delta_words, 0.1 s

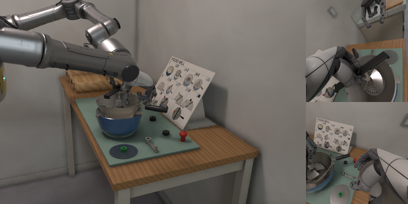R -46 322 912, -17 90 39, 92 0 40, 45, tips 14 20 134, 26 81 135, 7 81 136, -11 43 71. L -131 342 1128, 1 100 0, -93 0 35, 21, tips 15 -32 134, 25 -69 135, 7 -68 135, -12 -47 60. Base. Camera 560, 1 34 94, 100 -4 0

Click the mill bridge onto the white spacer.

R right 0 open 1t500500500r500500500 L right 1 down 10 close 15t500487496i499507498m500507498r500500500 B500500500
